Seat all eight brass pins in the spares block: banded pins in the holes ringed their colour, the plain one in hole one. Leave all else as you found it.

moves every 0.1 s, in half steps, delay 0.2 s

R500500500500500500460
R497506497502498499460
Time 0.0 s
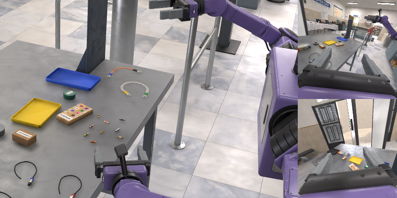C528 R513626642406507466466501594094e637660680 L492672503483507598598499517094e579654419

R492516490503496497460
R480538478507492491468
R468564465514486486500
R459586454516480482500
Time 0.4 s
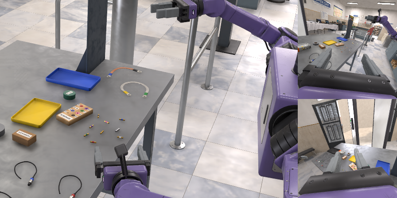C528 R511629640407510464464500593021e636658680 L493672503483507598598499517094e579654419

R454600446518474480500
R450604443518472480500
R450606443518470480500
R450608443516468482500
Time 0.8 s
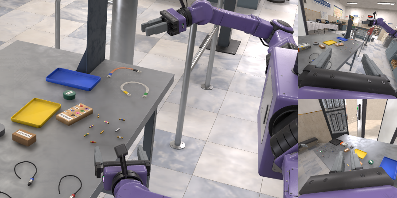C528 R503647631416525453450495586022e627650682 L493672503483507598598499517094e579654419

R450608443515466483500
R450608443511464485500
R450608443509464485500
R452614442508464488500
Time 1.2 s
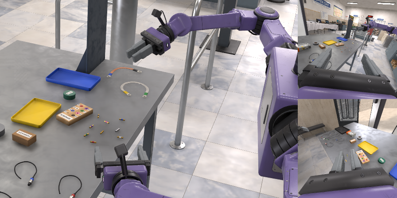C528 R493667620431539439432493573022e610640682 L493672503483507598598499517094e579654419

R452620442506464489500
R453626444503464492500
R454628447500464494500e395574455 Le500498500
R461620453498468494500e406580450
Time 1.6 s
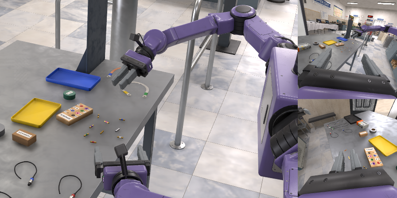C528 R484689609450547427416497555022e589643676 L492672503483507598598499518094e579654418

R469602463498474496500e431576453
R479572474499482498500e449558461
R487544484499490498500
R494524492
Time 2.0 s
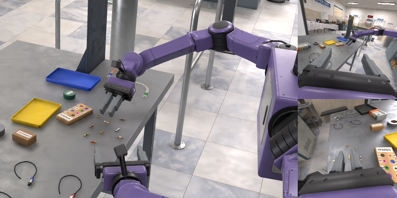C528 R478708602466547419408499539022e574657668 L492672503483507598598499517094e579654418

R497508497
hold
hold
R500500500
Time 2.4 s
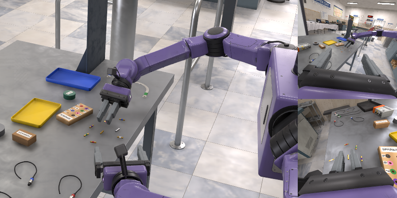C528 R477711600467547418407500537022e572659666 L492672503483507598598499517094e579654419

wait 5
R500504500
R501508497
R501512497498502501500
R501514497
R501514497
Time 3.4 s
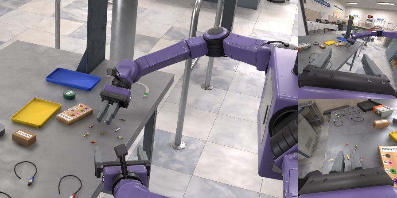C528 R477712600467547418407500537022e572659666 L492672503483507598598499517094e579654419

R501512497500502500500
R501512497
R501512497
R500512496
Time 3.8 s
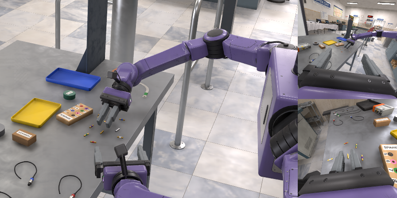C528 R477714600466546418408500538022e572661666 L492672503483507598598499517094e579654419

R498512494
R498512494
R498512494
R500510494
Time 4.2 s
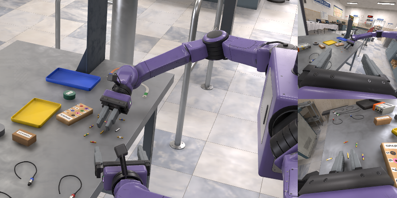C528 R477717599466547418408500539022e572663665 L492672503483507598598499517094e579654419

R500510494
R500512494
R500500500
hold
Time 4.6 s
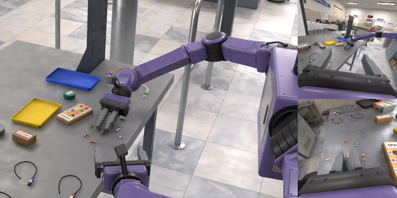C528 R477718598466546418408500539022e572663664 L493672503483507598598499517094e579654419

hold
hold
hold
hold
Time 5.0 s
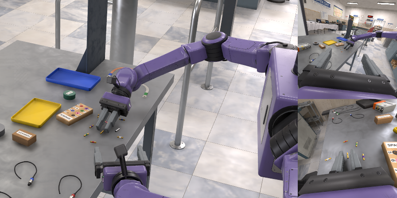C528 R477718598466547418408500539022e572663664 L492672503483507598598499517094e579654418

R500500500500500500478
hold
R500500500
hold
hold
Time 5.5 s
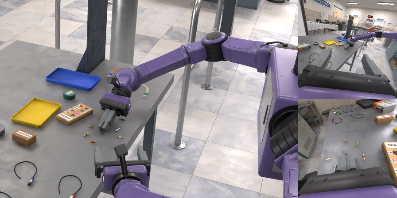C528 R477718598466547418408500539004e572663664 L492672503483507598598499517094e579654419

hold
R500486500
R498470501503498503500
R492446506515494511500
R483432511533488521500
R470436521552480532500
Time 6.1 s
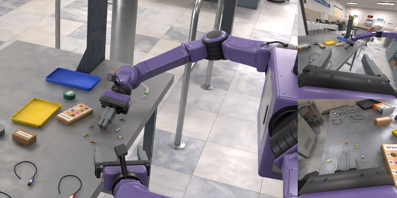C528 R477715598466547419408499538004e572662665 L492672503483507598598499517094e579654419

R459454528570470543500
R453476533581462544500
R449490534589456543500
R449498534591452538500
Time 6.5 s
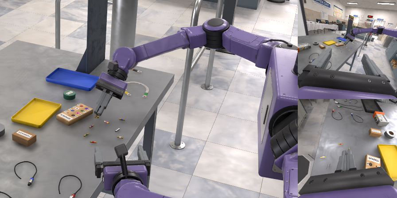C528 R470704603464568437408463513004e568648662 L493672503483507598598499517094e579654419

R447500535592448533500e451438429
R448506537591444525500
R448510537592440518500
R450518536589440511500
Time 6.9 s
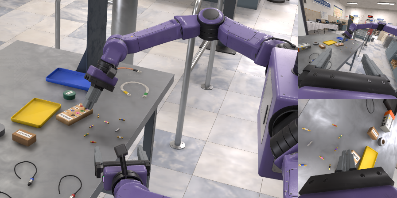C528 R462704609462586465421450465004e562639654 L492672503483507598598499517094e579654419

R451522533585444506500
R459522528572452501500
R468518522558462498500
R479512513538474497500
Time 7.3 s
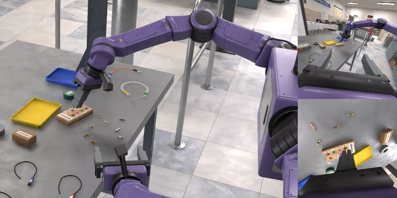C528 R451708616462592505449483416004e551636634 L492672503483507598598499517094e579654418

R488510507523486499500
R495506504511494500500
hold
hold
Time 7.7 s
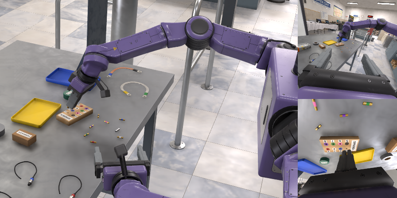C528 R448709618461591517459500409004e549638628 L492672503483507598598499517094e579654418

hold
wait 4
R500506500
R500514500
R500518500
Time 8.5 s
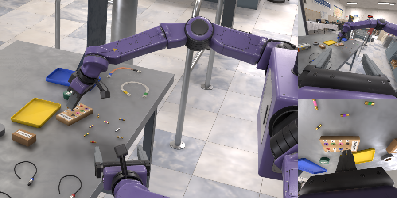C528 R448710618462591517460500409004e549639627 L492672503483507598598499517094e579654418

R500518500
R500514500
R500512500
R501508502
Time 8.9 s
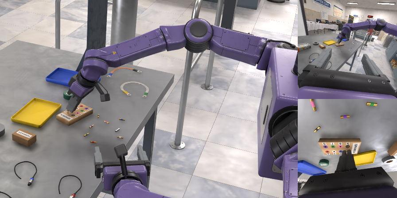C528 R448713618462591517460500409004e548640627 L492672503483507598598499517094e579654419

R501506502
R501506502
R500506500
R500506500
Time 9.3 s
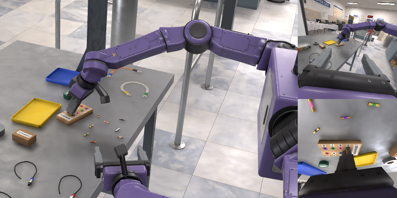C528 R448714618461591517460500409004e548641627 L492672503483507598598499517094e579654419

R500504500
R500502500
hold
hold
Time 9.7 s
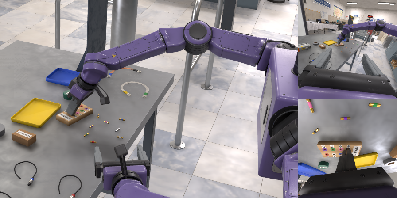C528 R448715618462591517460500409004e548642627 L492672503483507598598499517094e579654419

hold
R500500500500500500510
hold
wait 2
R500496500
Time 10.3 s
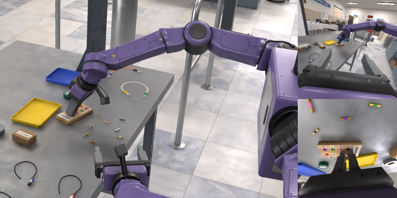C528 R448715618462591517460500409014e548642627 L492672503483507598598499517094e579654419

R500490500
R502478499498502501500
R508468499495510504500
R518466497488526512508
R531472496477550523500
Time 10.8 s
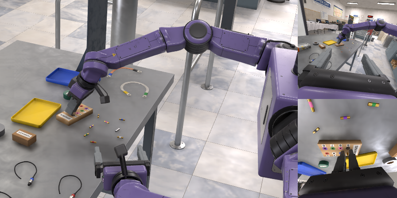C528 R448713618461591517459500409014e549639628 L492672503483507598598499517094e579654418

R543484495465568532500
R552492494457580537500e537438547
R556498494450586540500e537456554
R557496496442590543500e540472559
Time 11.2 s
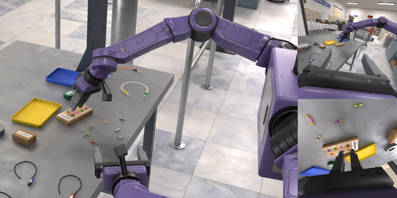C528 R454708617453587517434478428022e554628637 L492672503483507598598499517094e579654419

R559494497436592544500e540488566
R560492499429592547500
R563492500425590548500
R564492504420588548500
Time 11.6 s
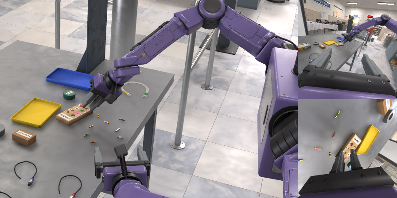C528 R465707616440578517420441488022e562625648 L492672503483507598598499517094e579654419

R566492507416584548500
R567500511411580548500
R568510513410576548500
R569520515411570546500
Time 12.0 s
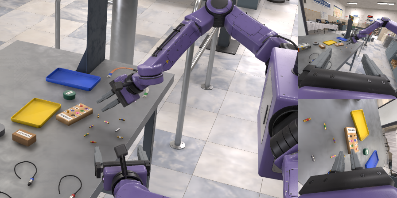C528 R477706617427566517454434559022e571631662 L492672503483507598598499517094e579654419

R565526516416562543500
R557528513427550537500
R546526511441536529500
R530520509460524519500
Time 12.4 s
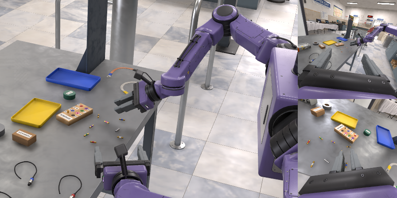C528 R489708619418555517498468595022e579642671 L492672503483507598598499517094e579654419

R518514506477514512500
hold
R503504501496502502500
hold
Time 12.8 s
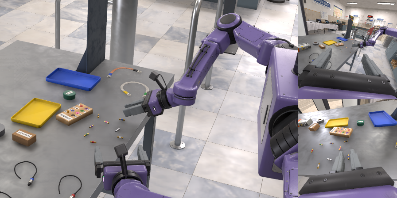C528 R495712620413547517518499598022e585650675 L493672503483507598598499517094e579654419

hold
hold
hold
hold
hold
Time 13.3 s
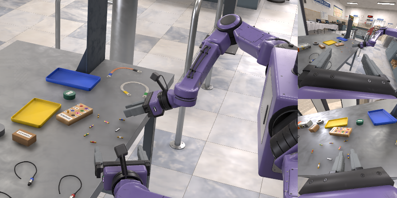C528 R496712621413547517519500598022e585650675 L492672503483507598598499517094e579654419

R496508502500502500500
R490514502
R486522502500504500500
R485522500
R491522499
R496518500
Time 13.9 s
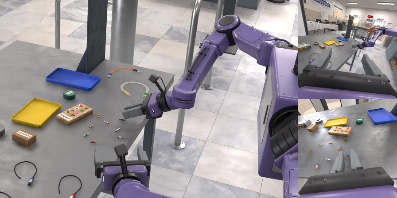C528 R494715621414547518520500598022e582651673 L492672503483507598598499517094e579654418

R500512500
R500506500
hold
R500502500
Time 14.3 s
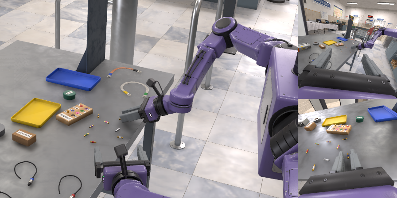C528 R493718621414547518521500598022e581652672 L492672503483507598598499517094e579654419

R500500500500500500478
hold
R501502502
hold
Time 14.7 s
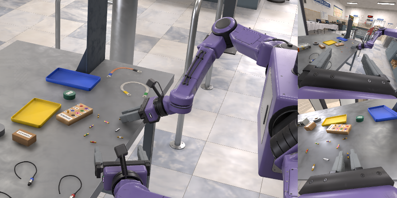C528 R493718621414547518521500598004e581652672 L493672503483507598598499517094e579654419

hold
hold
R500486500
R498470501504498498500
R489444500516492491500
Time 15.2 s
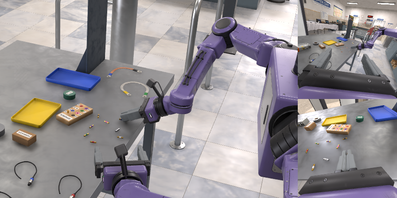C528 R493718621414547518521500598004e581652672 L492672503483507598598499517094e579654419

R480432499532482483500
R464438497553470471500
R454456498569458463500
R445476499579448456500
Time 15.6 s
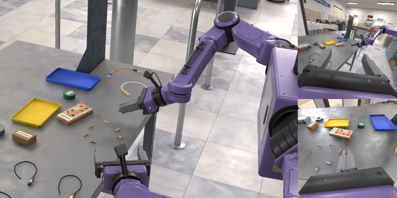C528 R490708621416550519513486598004e581647673 L493672503483507598598499517094e579654419

R444490500582442453500
R444498500580436452500
R446498501577432451500
R446498501574428450500
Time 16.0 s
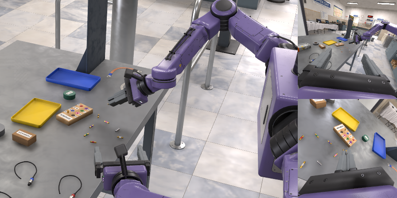C528 R480705621425563521472442576004e574633666 L492672503483507598598499517094e579654419

R446498501572426449500e459462433
R446500501568424450500
R447502503564420450500
R448506504559416450500
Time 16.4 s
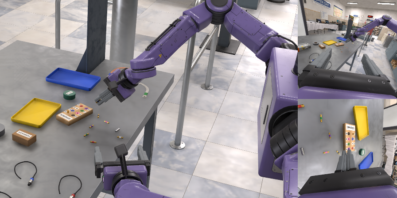C528 R469704621439576522424436513004e564623650 L492672503483507598598499517094e579654418

R447510503557414448500
R450516504551416451500
R453520502544418454500
R460520503536430461500
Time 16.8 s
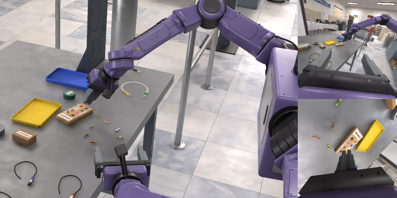C528 R459706622454586523419469451004e556626638 L493672503483507598598499517094e579654418

R468516502526442470500
R479510502518460480500
R487506501510476487500
R494502502
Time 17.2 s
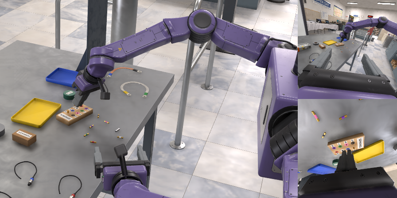C528 R452709622464590523440497420004e550635630 L492672503483507598598499517094e579655418

R498500501504496498500
hold
hold
hold
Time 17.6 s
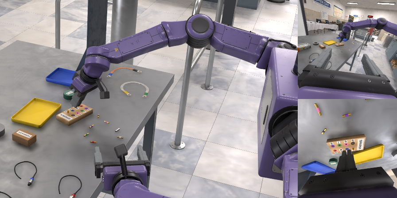C528 R452710622465591524444500417004e549637628 L492672503483507598598499517094e579654418

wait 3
R499506503
R499514503
R498518501
R500518500
R500514500
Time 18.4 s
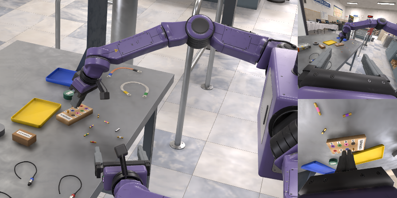C528 R451711622465591524444500417004e549637628 L493672503483507598598499517094e579654418

R500512500
R500508500
R500506500
R500504500
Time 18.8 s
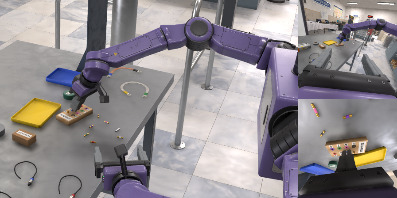C528 R451714622465591524444501417004e549639628 L492672503483507598598499517094e579654418

R500504500
R500506500
R500508500
hold
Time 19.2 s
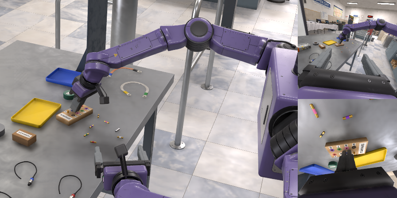C528 R451714622465590524444500417004e549640628 L493672503483507598598499517094e579654418

hold
hold
hold
hold
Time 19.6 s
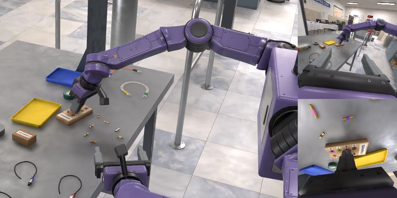C528 R451715622465591524444500417004e548640628 L492672503483507598598499517094e579654418

R500500500500500500510
hold
hold
hold
R501496502
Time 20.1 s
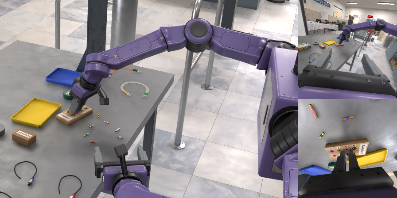C528 R451715622465591524444500417014e548640628 L492672503483507598598499517094e579654418

R500490500
R502478499498504501500
R507468495495510504500
R516466487488524514508
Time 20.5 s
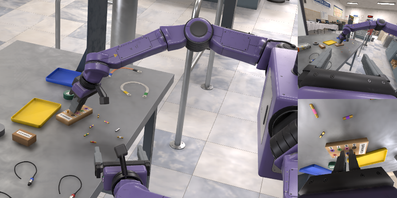C528 R451714622465591524444500417014e549639628 L492672503483507598598499517094e579654418

R528472473478544526500
R541484463468564537500
R549492456457576544500
R553496454450582547500e529460540
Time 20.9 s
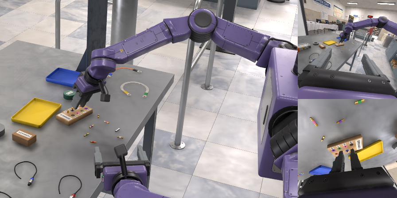C528 R456708618458588523427482434022e552630633 L492672503483507598598499517094e579654419

R554496454445584549500e527472539
R554494454438586549500e524482538
R557492455433584552500e522492538
R560492456428584551500e521504541
